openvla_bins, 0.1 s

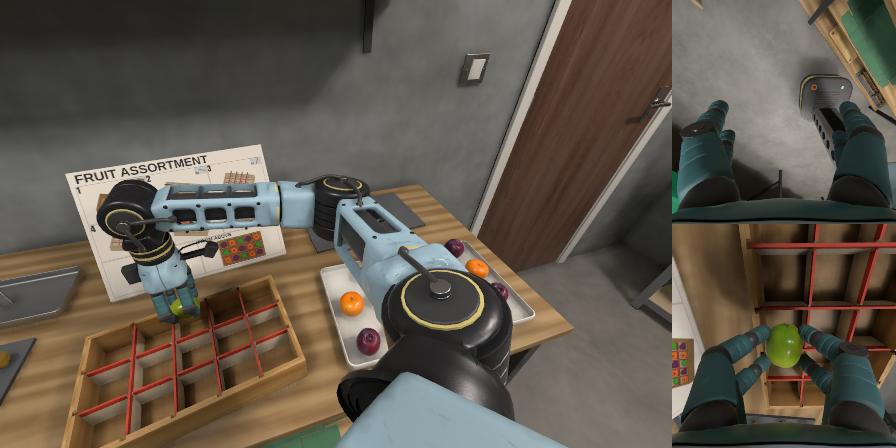R -290 154 540, 0 79 61, 44 55 -71, 27, tips 19 -21 131, 19 22 131, -19 22 131, -19 -22 131. L -416 390 -80, 0 79 61, 46 -54 70, 112, tips 19 66 131, 19 -66 131, -19 -66 131, -19 66 131. Base. Head -62 38. Camera 557, 0 -79 -61

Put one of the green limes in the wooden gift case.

128 129 129 128 128 128 27 128 128 128 128 128 128 128 128 128 128 128 128 128 128 128 128 128 128 255 128 128 128 128 128 128 128 128 128 128 128 128 128 128 128 128 128
